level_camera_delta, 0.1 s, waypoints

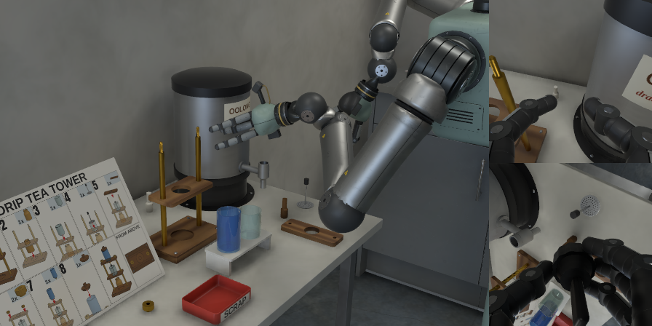R 251 620 1723, -50 86 3, 85 50 -17, 36, tips 0 -24 145, 23 20 146, 0 29 147, -23 16 145. L -30 558 1638, -85 35 39, 42 0 91, 26, tips 0 23 145, 23 -102 130, 0 -21 147, -23 -102 130. Base. Camera 1594, 1 37 93, 100 -1 0

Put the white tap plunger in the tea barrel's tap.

R500500500500500500485t500511497i500495499m500485496r500501500 L469473496500487502501t500500500i500500500m500499500r500500500 B500500500
